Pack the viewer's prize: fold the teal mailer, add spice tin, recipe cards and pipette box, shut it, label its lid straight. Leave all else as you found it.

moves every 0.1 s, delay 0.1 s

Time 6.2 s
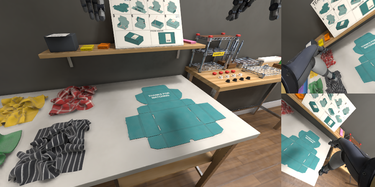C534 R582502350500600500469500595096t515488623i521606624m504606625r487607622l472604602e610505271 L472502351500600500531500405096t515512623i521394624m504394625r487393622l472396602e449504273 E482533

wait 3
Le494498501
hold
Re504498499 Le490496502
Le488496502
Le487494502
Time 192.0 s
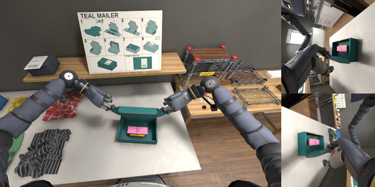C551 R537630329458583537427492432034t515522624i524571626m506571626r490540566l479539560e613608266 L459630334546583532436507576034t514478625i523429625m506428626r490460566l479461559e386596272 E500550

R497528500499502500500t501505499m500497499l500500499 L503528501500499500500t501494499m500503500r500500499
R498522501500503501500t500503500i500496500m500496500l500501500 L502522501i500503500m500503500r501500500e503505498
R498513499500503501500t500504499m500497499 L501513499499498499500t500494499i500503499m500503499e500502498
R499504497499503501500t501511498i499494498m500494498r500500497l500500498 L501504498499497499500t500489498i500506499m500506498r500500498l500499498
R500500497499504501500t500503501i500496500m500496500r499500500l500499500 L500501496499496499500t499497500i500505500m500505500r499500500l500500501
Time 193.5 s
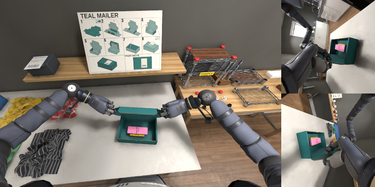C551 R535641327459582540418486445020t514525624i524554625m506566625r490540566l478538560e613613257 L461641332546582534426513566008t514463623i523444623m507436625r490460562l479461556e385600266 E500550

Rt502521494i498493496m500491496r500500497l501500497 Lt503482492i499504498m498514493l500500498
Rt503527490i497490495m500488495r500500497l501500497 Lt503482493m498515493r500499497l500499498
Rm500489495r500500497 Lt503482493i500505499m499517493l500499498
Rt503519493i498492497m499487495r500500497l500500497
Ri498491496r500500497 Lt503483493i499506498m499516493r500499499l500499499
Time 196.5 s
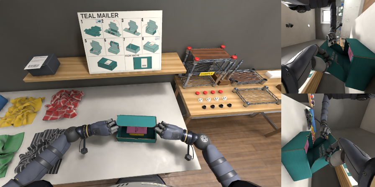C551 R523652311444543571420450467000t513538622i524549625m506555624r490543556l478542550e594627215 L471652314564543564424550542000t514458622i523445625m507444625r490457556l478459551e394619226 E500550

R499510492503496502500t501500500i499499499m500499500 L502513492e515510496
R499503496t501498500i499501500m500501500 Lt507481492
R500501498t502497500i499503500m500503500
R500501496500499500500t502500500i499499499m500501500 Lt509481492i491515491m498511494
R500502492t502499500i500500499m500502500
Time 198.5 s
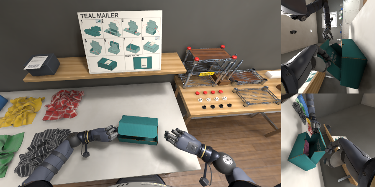C551 R539644297462563568419442508021t515528625i524565626m506565625r490540566l478540559e608609195 L471658310568536564428550548000t511458622i520447623m506443625r490457556l478459551e400623223 E500550

R501491502495505501500e518486510
hold
hold
hold
Rt500499500i500503500m501501500
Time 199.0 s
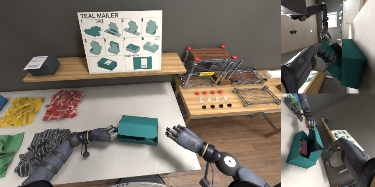C551 R539640298467570564420443521021t515528625i524565626m506565625r490540566l478540559e617602199 L471658310568536564428549548000t511458622i520447623m506443625r490457556l478459551e400623223 E500550

Rt500490502i500512502m500507502r500500503l501499501
Rt499476502i499526502m500519503r499501525l502496513
Rt500469500i498531500m498533502r497526551l499509538
Rt500469496i497527496r497553551l494540547
Ri498516496m498523497r498564528l491561530
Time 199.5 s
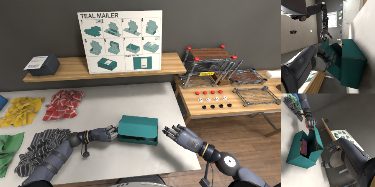C551 R539640298467570564420443521064t515507627i523590628m506584628r489542593l480536576e617602199 L471658310568536564428549548000t511458622i520447623m506443625r490457556l478459551e400623223 E500550

Rr500538506l494551507
Rr501516498l499527495
Rt500499500r500507499l500512494
hold
hold
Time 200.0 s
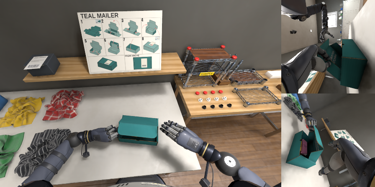C551 R539640298467570564420443521096t515487623i521604625m504607625r488603622l472600605e617602199 L471658310568536564428549548000t511458622i520447623m506443625r490457556l478459551e400623223 E500550

Rr500501500l500504498
R498500503499501499500t500505501i500495500m500495500r500495500l500497502
R495500508497502499500r500495500e519493526
R491497512497502501500t500505501i500497500m500495500l500497502e504507518
R491497514496503501500t500505501i500502499m500495500r500496500l500499501e479526499
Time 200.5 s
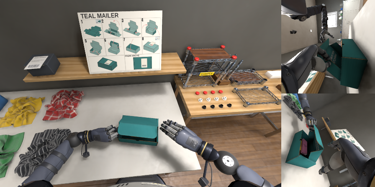C551 R539640299469571563420444523096t515490624i521599626m504604625r487604622l472600604e621600205 L471658310568536564428549548000t511458622i520447623m506443625r490457556l478459551e400623223 E500550

R491499513495504499500i500504498m500495500r500496500e465534490
R491499514493506498500t500502500i500506498m500499500
R489498517489508499500t500508501i500505499m500499500 Li500517491m499513493
R488497519486511499500t500501500i501506498m500499500r500499500
R487495517486512498500i501503498
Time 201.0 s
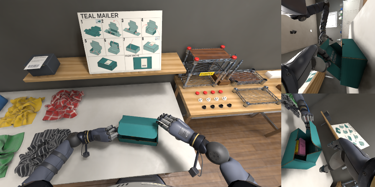C551 R533639307475578557423448537085t515497625i520597627m504598625r487598622l472598606e602618203 L471658310568536564428549548000t511458622i520447623m506443625r490457556l478459551e400623223 E500550

R487493514486512498500i500501499
R488493512486511499500
R488493511485511499500i500503498e468518532
R487493509485511498500i500504498e479514536
R487493507486511498500t500503500i500507498m500498500l500502499e483511537
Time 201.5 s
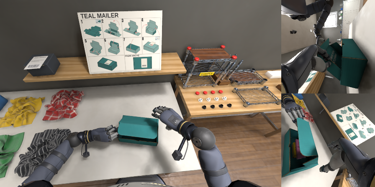C551 R527637314487592538432464564084t515497625i521595627m504597625r487597622l472598606e575634214 L471658310568536564428550548000t512458622i521447623m507443625r490457556l478459551e400623223 E500550

R487494506486511499500t500512501i500502499m500496500e484508537
R486494504486511499500t500499500i500504498m500501500l500499500e485506538
R485495503486511499500m500502500l500499501e485503538
R484497502486510498500t500493499m500502500l500500501e485501538
R483498501486510498500e485499537
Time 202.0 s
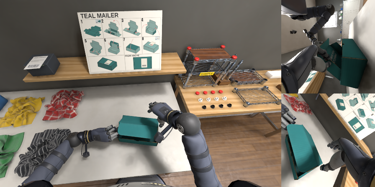C551 R520633315495599515447485583081t515500625i520595627m504597625r487597622l472598606e566637234 L471658310568536564428550548000t512458622i521447623m507443625r490457556l478459551e400623223 E500550

R481499500486511499500i501504498l500499500e485497534
R480500499486511499500i501505498e484496532
R478502498486511499500t500508501m500498500e483495529
R475505497486511499500t501515501i500501500m500496500e482494526
R469509496488509499500t500499500i500506498m500501500e486493523
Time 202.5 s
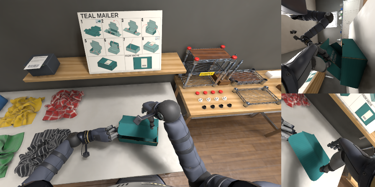C551 R509633314498599489465509593083t515498625i521595627m504596625r487597622l473594607e558636252 L471658310568536564428550548000t512458622i521447623m507443625r490457556l478459551e400623223 E500550

R462513494491506499500t500493499i500504498m500502500e493493522
R468512494495504499500i500503498e498495517
R484507497e500498508
Ri500504498
Ri500504498
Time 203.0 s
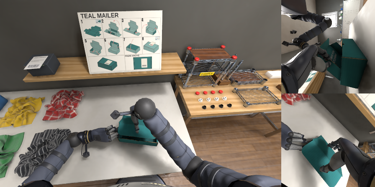C551 R495638311498597476476523594083t515497624i521595627m504597625r487597622l473594607e554633261 L471658310568536564428550548000t512458622i521447623m507443625r490457556l478459551e400623223 E500550

Rt500503500i500507498m500499500
Rt500509501i500504499m500497500
R500501500t500515501i500501500m500496500 Lt511486495i499513494m499510495
R500507500t500497500i500502499m500501500e509500501 L501501500499502500500t504495498i500505498m499504498
R501513499500501500500e517499503 L501501500499503500500t500501500i500499500m500499500
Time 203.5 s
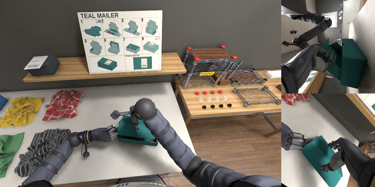C551 R494639311498597476475523594075t515505625i521597627m504594625r487597622l473594607e554633261 L471658310568536564428550548000t512458622i522447623m507443625r490457556l478459551e400623223 E500550

R502516499t500490499e520499505 L502501501500504500500t500502500i499498500m500498500
R501515499500501501500e518499505 L502500501500504500500t501500500i499500500m501500500
R501509500e511499503 L502500499500503500500t502501500i499499499m500499499
Ri501506498e504499501 L501501495500502500500t502508501i500493500m500494500r500501501l500501501
Rt500505501m500499500 L499503488t504511502i501489501r500500503
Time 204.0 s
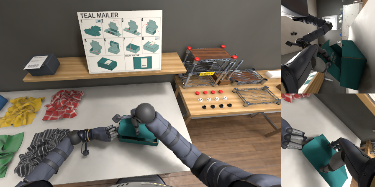C551 R495645311497597476477523595084t515497624i520595627m504597625r487597622l473594607e562633263 L472658310571536560431550552003t510460622i521445624m507441625r490457556l478459551e399623226 E500550

Rt501510501i500504499m500497500 L495504482t505512502i502491502r500501504l501502505e502498484
Rt501514501i500501500m500496500 L487503483t503506501i502497501r500503505l501501504e503499482
R500501500 L479501487t501502501r500502506l501502504e500497486
Rt500493499i500501498m500503500 L471499493t500499500i501500500r500500504l500500504e499497490
Rt499488499 L468498500499501500500r500499503e498497496
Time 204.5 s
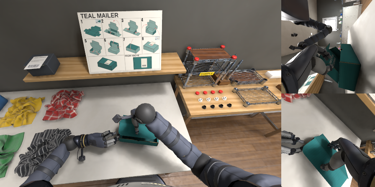C551 R495645311497597476477523595073t516506625i521596627m504593625r487597622l473594607e562633263 L467659302572536559431550553023t515473624i523435625m507435626r490460562l478461556e400622219 E500550

Rt499487498 L478493520496501502500r500500502l501500502e494500515
Rt500492498i500501499 L491488540492500504500l501500501e492500534
L501488549488500506500r500501501e492499545
Rt500499500 L506491548485500508500l500500501
Rt500502501 L511494545484500508500
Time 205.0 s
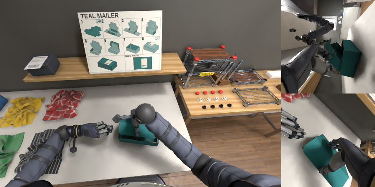C551 R495646311497597476477522595089t515492623i521597625m504597625r487597622l473595607e562633263 L458656315570546554429552548022t515472624i524435625m507435626r490460566l479461559e397622230 E500550

Rt500503501 L515496542484500508500
Rt500504501 L520500538484501508500
Rt500504501 L523503535484501509500
Rt500504501 L526506531484500509500
Rt500504501 L529508527484500509500
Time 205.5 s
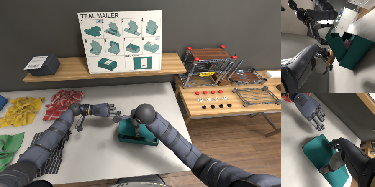C551 R495646311497597476477523595088t515494624i521597625m504597625r487597622l473595607e562633263 L466656336562570535422553533022t515471624i524435625m507435626r490460566l479461560e400621256 E500550

L532510522484500508500
Rt500504500 L534512518484500508500
L536515513484500508500e527494534
L537518508485500508500
Rt500503501 L540521501488500507500
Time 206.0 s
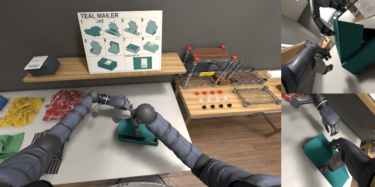C551 R495646311497597476477523595085t515497624i521597625m504597625r487597622l473595607e562633263 L483663346550586511414548519022t515471624i524435625m507435626r490460566l479461560e414618277 E500550

L540523494492500504500
L526522490496500502500
L508517490
L499510493
Rt499502500
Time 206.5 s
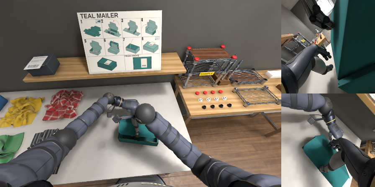C551 R495645311497597476477523595084t515498625i521597625m504597625r487597622l473595607e562633263 L497674344544590499411544512022t515471624i524435625m507435626r490460566l479461560e425619282 E500550

hold
hold
Rt500501500
hold
R501504501503500499500e506499501 L500500498
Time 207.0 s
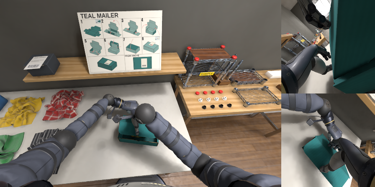C551 R495645311497597476477523595084t515497624i521597625m504597625r487597622l473595607e562633263 L497675343544590499411544513022t515471624i524435625m507435626r490460566l479461560e425620281 E500550

R502511502508500499500e518498501 L502500495
R503516503511500499500e523498499 L503500495
R503518503511500499500e518500495
R502518504509500499500
R501519505507500499500
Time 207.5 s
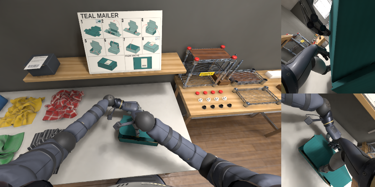C551 R495651312499599489477510597085t516497624i521597625m504597625r487597622l473595607e569632263 L498674341544590499411544513022t515471624i524435625m507435626r490460566l479461560e425621280 E500550

R501515505 L499500500
R501508503502500500500i500499501
Rt498504501
Rt498505501
hold
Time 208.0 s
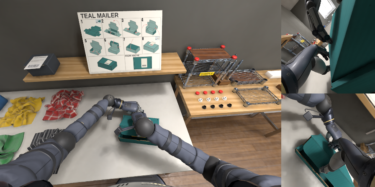C551 R496656314499600496477504597087t516495624i521597625m504597625r487597622l473595607e572632260 L498674341544590500411544513022t515471624i524434625m507435626r490460566l479461560e425621280 E500550

R501505501503500499500t498506501
R501510501509499499500 Li500501500
R501514499512499499500t497507501i501499500
R501515496513499498500
R500514496510500499500t497507501
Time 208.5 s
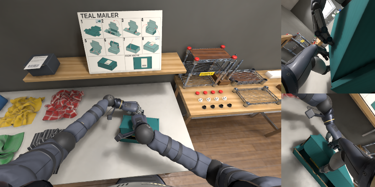C551 R496660314501600508477492597086t516496624i521597626m504597625r487597622l472596607e574633257 L498674341544590499411544513022t515471624i524435625m507435626r490460566l479461560e425621280 E500550

R500513497
R501512498498500500500 Li500500501
R501510499494500500500
R501510499491499500500i500497500
R501509500491499500500i500496501
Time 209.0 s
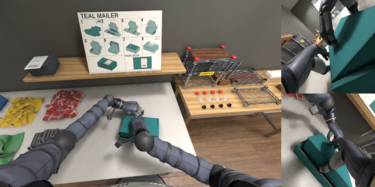C550 R495663313500599512477488597087t515497625i521599625m504598625r487597622l472596607e575634254 L498674342544590500411544513022t515471624i524434626m507435626r490460566l479461560e425621280 E500550

R501509499491500499500m501498501 Li500501499
R500510499491500499500i501495501
R500510498490499499500t497507501i501494501m501496502
R500509498490499499500t498506501i501495501m501496502r500498500l499500500
R500509497489499500500t499508501i500495501r500495500l500498501
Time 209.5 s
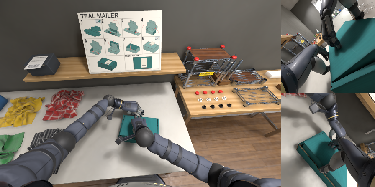C550 R495664312499600503477497597090t515495624i521599625m503600624r487597622l472596607e575634255 L498674342544590500411544513021t515471624i523435625m507435626r490460566l479461560e425621280 E500550

R500510496488499500500t500510501i500494501m501495501
R500509497489499500500t500510501e497498507 Li501499500
Rt500497500i500502500m501495501r500504500l500504498e498498506
Rt500494499m501495501
Rt500494499m501494502
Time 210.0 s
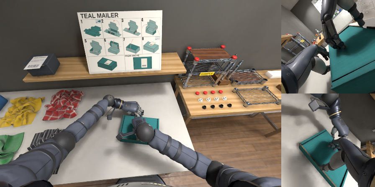C551 R495666311498600493476507597082t515501625i521595626m503601624r487595622l473595607e574633256 L498675341544590499411544513022t515471624i524435625m507435626r490460566l479461560e425621280 E500550

Rm502493502
R501498497m502492502 L500500504
R502485498m502491502 L501500510
R505478501t500504500i500496500m500494500r500496500l499499500 L491493515501498499500t500503500i500497500m500497500
R509480504500500500500t500505500i500498500m499501499 L472482517502496497500
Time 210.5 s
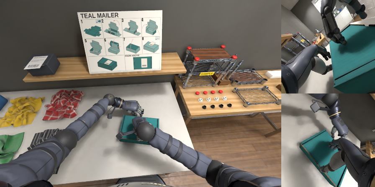C551 R496663310499600491476509597083t515497624i521596626m505594626r487597622l473595607e574633257 L498675343544590499411544513022t515471624i524435625m507435626r490460566l479461560e426620281 E500550

R512487504t500513501i500494501m499500500r500494500l500498501 L457475515504493495500
R513490505501500499500t500505500i500496500m500496500r500495500l500499500 L454474511506489492500e465499480
R515491506t500504500i500491500m500495500r500495500l500496501 L455475508507486489500e466502473
R516492506501500500500t500502499i500493499m500495499r500495500 L456475506507486488500
R516492506502500500500t500503500i500491500m500490500r500495500l500494500 L457476504507486489500
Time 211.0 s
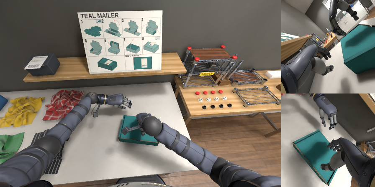C551 R503655313499600492476508597066t515507625i521587626m504589625r487589622l473589609e578632259 L477661351555582517417555501028t515474624i524432625m507432626r490460566l479461560e413619275 E500550

R516492506t500504500i500496500m500495500r500495500 L457476503508486489500
R515492505501500500500t500510500i500495500m500489500r500490500l500496500 L457476502508486488500
R516492506501500500500t500504500i500495500m500495500r500495500l500495500 L457475500507486488500
R515492506501500500500t500510500m500490500r500490500l500495500 L456476499507485489500e487502470
R516492506502500500500t500503500i500494500m500495500r500495500l500496500 L457476498507485489500e490502472
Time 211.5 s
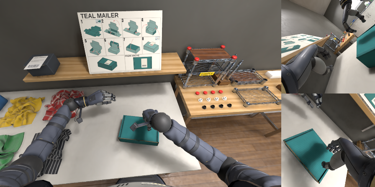C551 R512651316499600494476505597048t515515624i521578626m504578625r488579622l473580609e585629259 L454647353562566542431572490028t515474624i524432625m507432626r490460566l479461560e402621258 E500550

R516492505t500511500i500494500m500495500r500490500l500490500 L457476498508486489500e495504474
R516492505501500499500t500503500i500494500m500495500r500495500l500495500 L457476497508486489500e499505476
R516492506501501499500t500511500i500494500m500490500r500495500l500489500 L457476496508486489500e501505477
R515492506502500500500t500504500i500494500m500495500r500495500l500495500 L457476496507486489500e503505480
R515492506502500500500t500511500i500491500m500493500r500495500l500490500 L458476496507486488500e505506483
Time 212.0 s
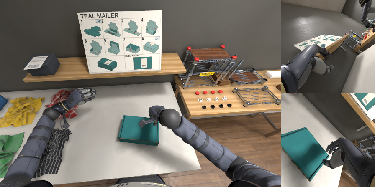C551 R520647319500600497476503597026t515526625i521569626m504566625r488569622l473569609e591627259 L430633352559545567450586485028t515474624i524432625m507432626r490460566l479461560e399623244 E500550

R515492506t500505500i500494500m500495500r500494500l500495500 L458475496508486488500e512509487
R516491507501500500500t500505500i500493500m500495500r500494500l500495500 L458475496508486489500e517511491
R516491506502500500500t500505500i500493500m500495500r500494500l500495500 L458476497507486489500e521512496
R513494505t500505500i500493500m500495500r500494500l500495500 L458476497507485489500e521512500
Rt500506500i500493500m500495500r500494500l500494500 L458476497508485489500e518509503
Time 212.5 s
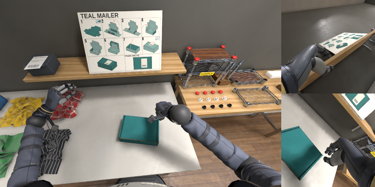C551 R528642323500600500476500597009t515535625i521558626m504559625r488559622l472560609e598623259 L406619351546524585473596488028t515474624i524432625m507432626r490460566l479461560e406627238 E500550

R501499500t500506500i500494500m500495500r500494500l500494500 L458475498508486489500e519509509
Rt500506500m500495500r500494500 L458476498507486489500e517507512
Rt500505498i500495498m500498499 L458475499507486489500
Rt501513495i499492497m500496498 L456473501507487490500e508501519
Rt500506498i500497499m500499500 L454472502505491493500e496495522
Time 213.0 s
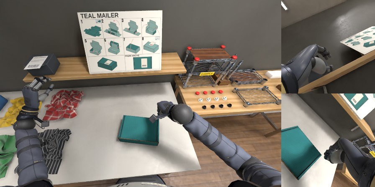C551 R529642323500600500476500597000t515540625i521550625m504552625r487551622l472553609e599623259 L383605350525504597495600497028t515474624i524432625m507432626r490460566l479461560e414631242 E500550

Rm500499500 L453471504e479487519
L462477504e475485513
Rt501504499i500499500 L481489502500499500500e487492505
hold
Rt501504498
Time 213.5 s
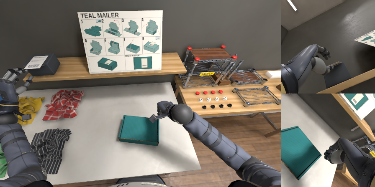C551 R529642323500600500476500597000t514541625i521551626m504551625r487551622l472553609e600623259 L365594352519500598500600500028t515474624i524432625m507432626r490460566l479461560e407626250 E500550

L502499500
Rt501504499
Rt501504499
L499501500
hold
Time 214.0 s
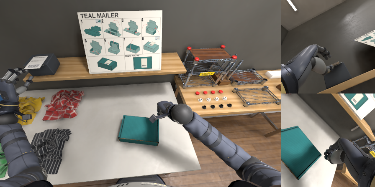C551 R529642323500600500476500597000t514542624i521551626m504551625r487551622l472553609e599623259 L365594352519500598500600500028t515474624i524432625m507432626r490460566l479461560e407626250 E500550

hold
hold
Rt501504499
L500500501t500499500m500501500
Rt501505499i499497499 L499500508t500495499i499502500m499503499r500500499l500500499
L498500515t500498500i499503500m500502500r500499500l501500500
